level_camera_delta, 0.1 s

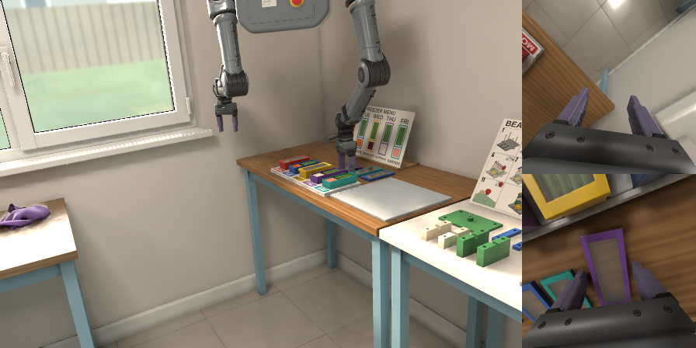R 324 586 1843, 0 100 0, -32 0 95, 76. L -192 406 2031, 0 100 0, -92 0 39, 66. Base. Camera 1400, -3 30 95, 100 9 0

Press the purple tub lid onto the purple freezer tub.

R500500500500500500476 L500500500
